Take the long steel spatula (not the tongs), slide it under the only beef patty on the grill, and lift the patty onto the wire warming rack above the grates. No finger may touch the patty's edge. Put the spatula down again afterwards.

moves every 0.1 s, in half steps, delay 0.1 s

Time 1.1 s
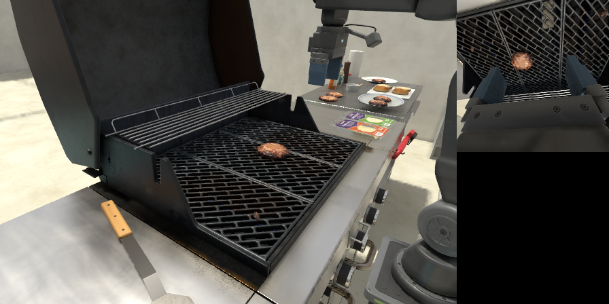C525 R561535430500600500441500419094

hold
R493500495
R483502487500502500497
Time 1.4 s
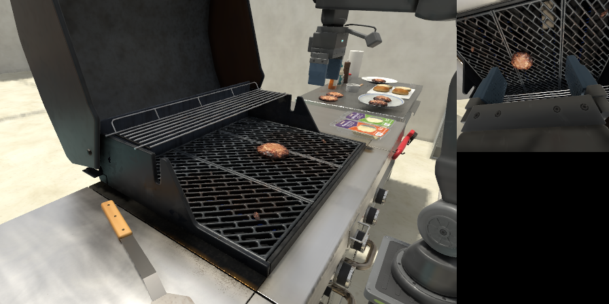C525 R561535430500600500441500419094

R463502473500504500500
R441504458500504500494
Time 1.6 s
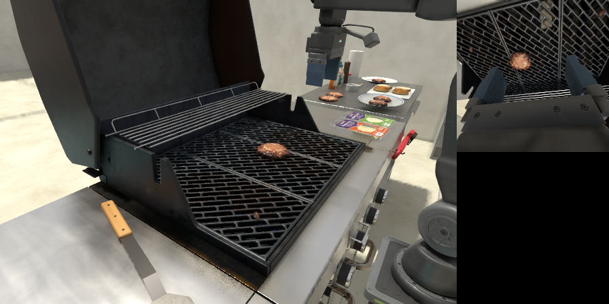C525 R558535428500600500440500420092

R424504446500506500500
R415506436500508500497
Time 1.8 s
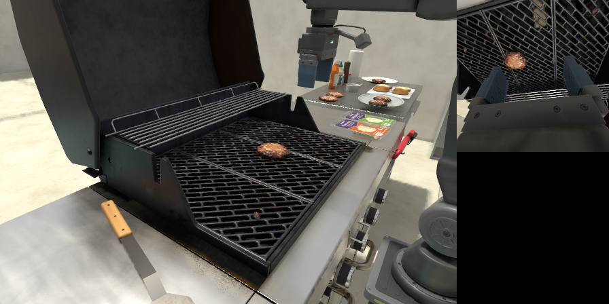C525 R551536423500600500439500421088

R410506434500508500500
R408506433499508502497
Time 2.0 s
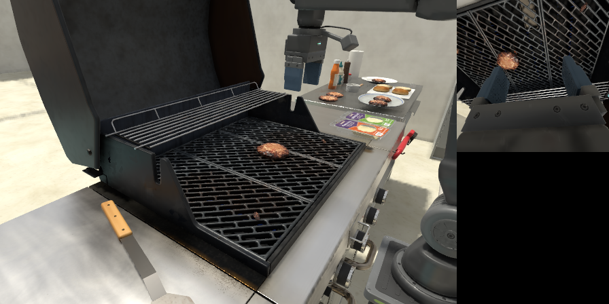C525 R542536416501600500436501423085

R406508432499508502500
R406506432499508502497
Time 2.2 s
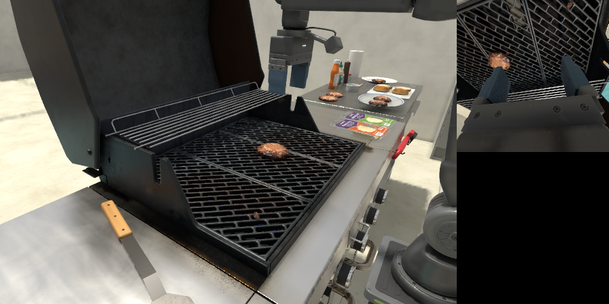C525 R532537409500600500434500425082

R408506433500508500500
R408508433500508500500
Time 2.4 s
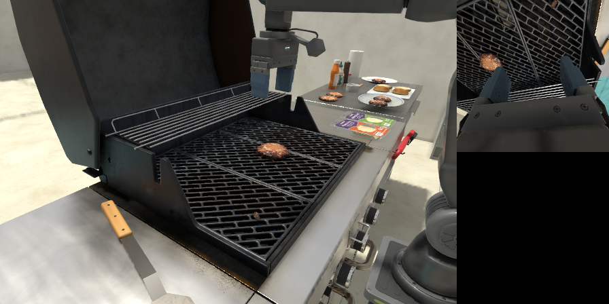C525 R520538400500600501431501427079

R407506435499508502500
R407506435499508502495
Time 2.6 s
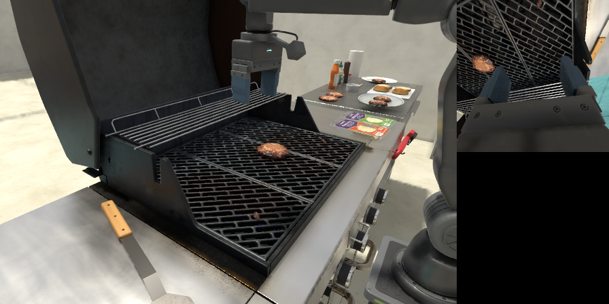C525 R512538394501600501430501429079

R408508433497508501500
R406508432497508501497
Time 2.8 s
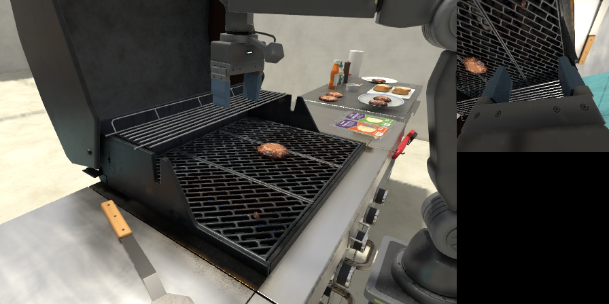C525 R503539387500600501428501431074

R407512435500508500500
R406518437500508500496
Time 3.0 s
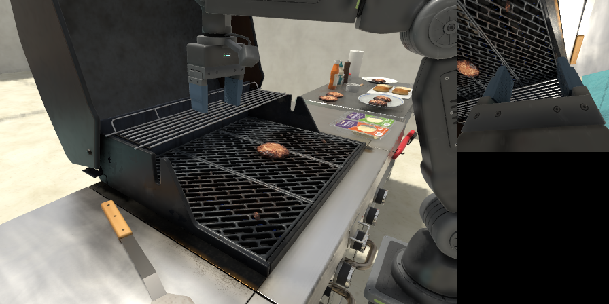C525 R493540380500600500425500433071

R409530442499508502500
R409540446499506502497
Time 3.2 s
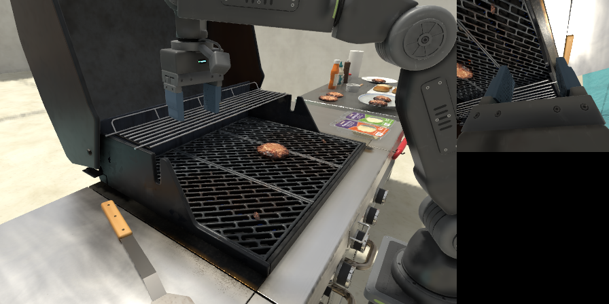C525 R483542374501600500424501436067

R413554452500506500500
R419566459500506500497
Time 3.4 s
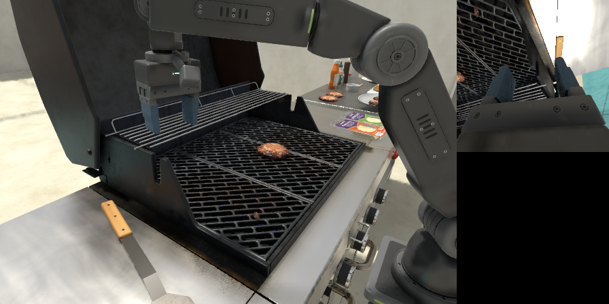C525 R471548367501600500422501438064

R426578470
R432588476499502502500
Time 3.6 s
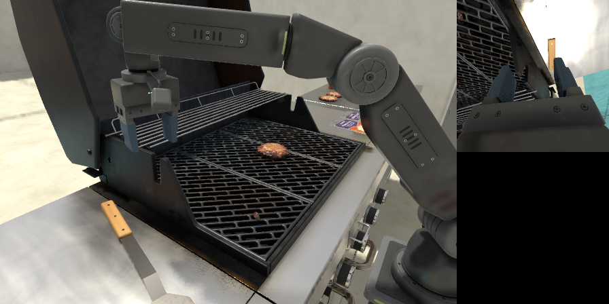C525 R465554364501600500421501439061

R441596486
R449600494499502502496
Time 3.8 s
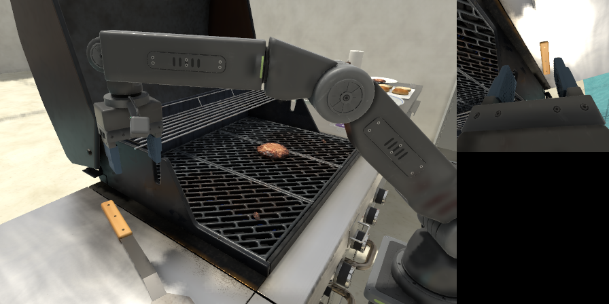C525 R457567362500600500420500440061

R458598499
R465594502
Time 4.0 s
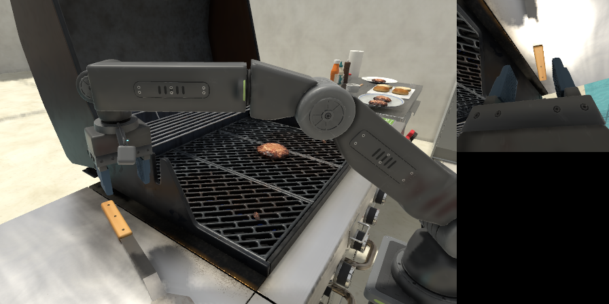C525 R453575361500600500420500440057

R473574503
R482550504
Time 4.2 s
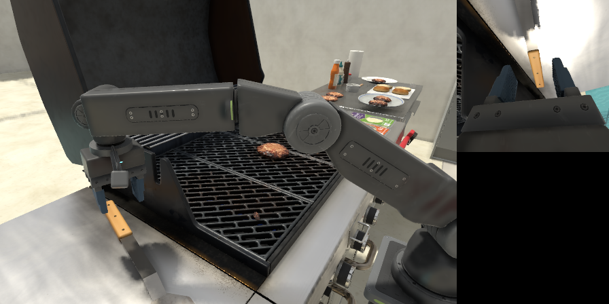C525 R449586362500600500420500440057

R490524503
hold
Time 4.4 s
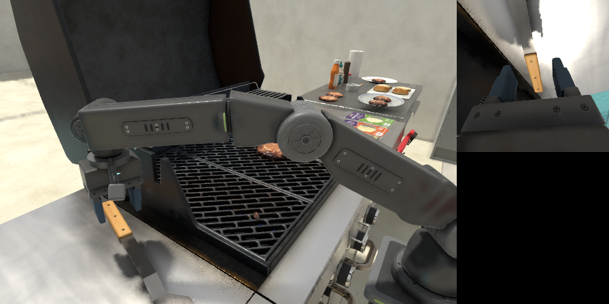C525 R448589362500600500420500440057

hold
R500502500
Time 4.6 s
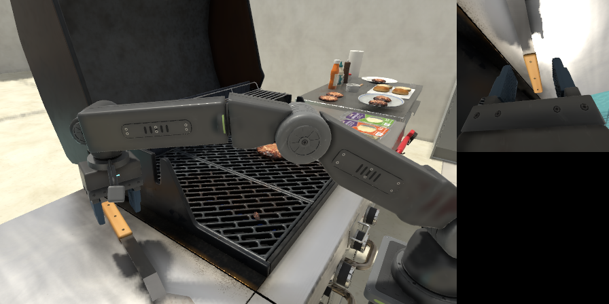C525 R448589362500600500420500440057

R499510504
R496524511499500497496
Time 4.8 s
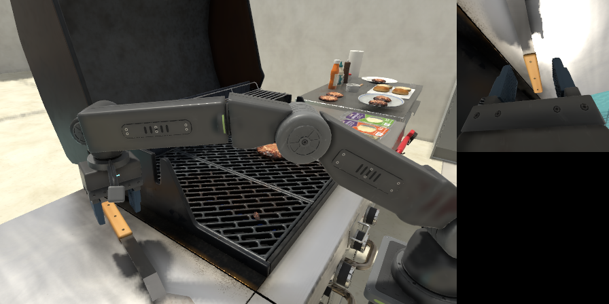C525 R447590362500600500420500440057

R492544522497500497500
R489560530497500497495
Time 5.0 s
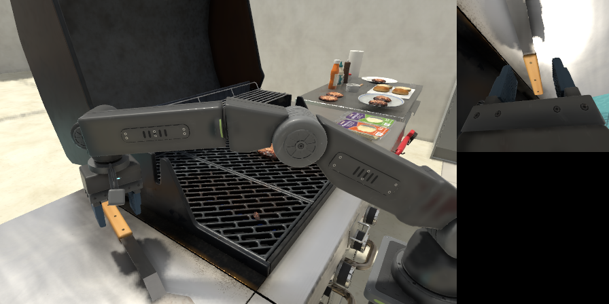C525 R447594364501600499420500440057

R488568532
R489566528498500499500
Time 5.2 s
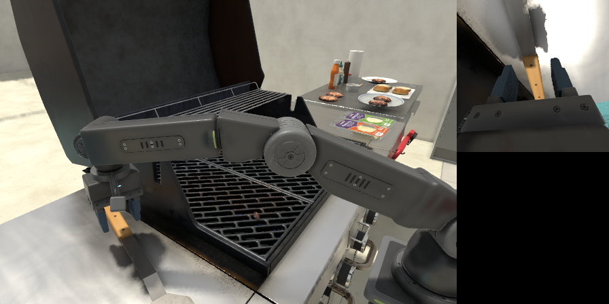C525 R446599367502600498420500440052

R493550519
R496532511
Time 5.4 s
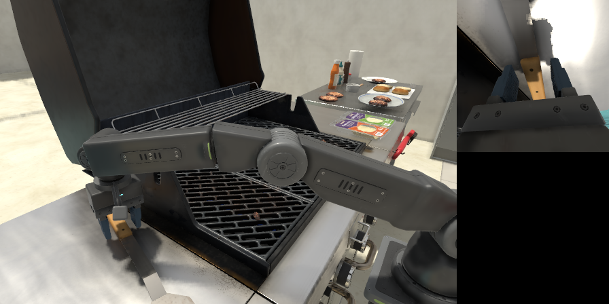C525 R445607370502600497420500440052

R499516504
R499506502
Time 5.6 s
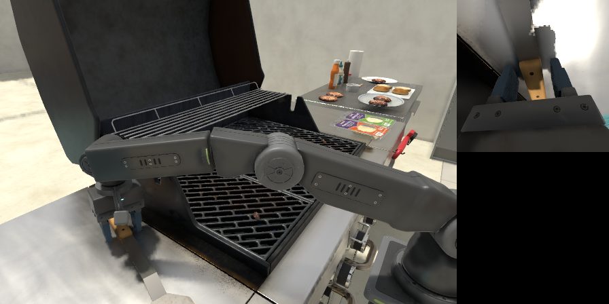C525 R444609370502600497420500440052

hold
R500498500500500500460
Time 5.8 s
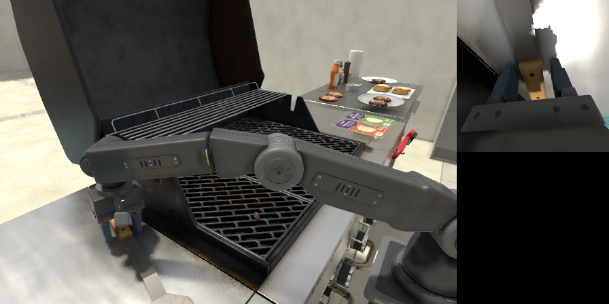C525 R444609371502600497420500440052

R500498500500500500460
R500500500500500500460
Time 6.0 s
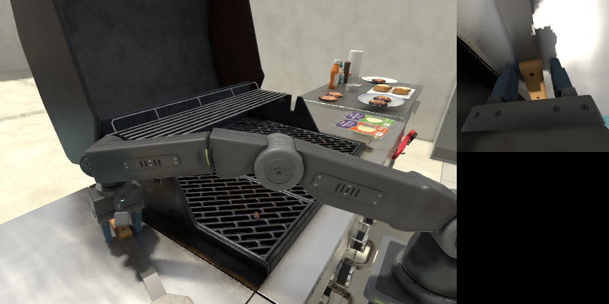C525 R444609371502600497420500440052

R500500500500500500460
R500500500500500500461
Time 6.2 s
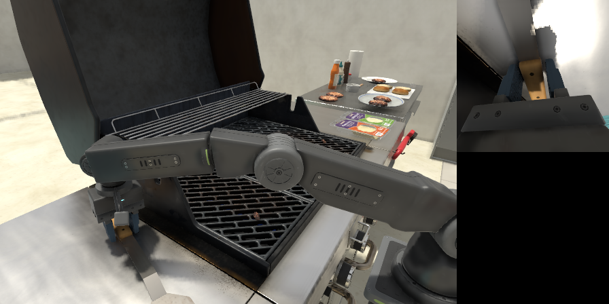C525 R444609371502600497420500440030

hold
hold
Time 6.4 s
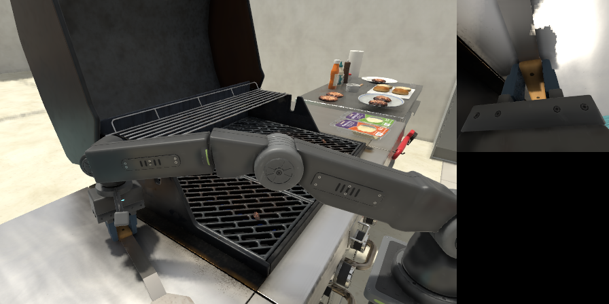C525 R444609371502600497420500440030

hold
R501488496500496500500
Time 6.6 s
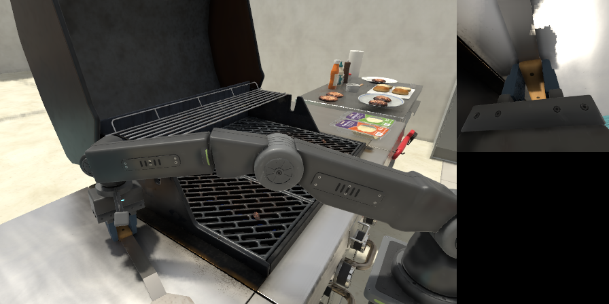C525 R444609371502600497420500440030

R505472493500492500500
R509444488502484501500
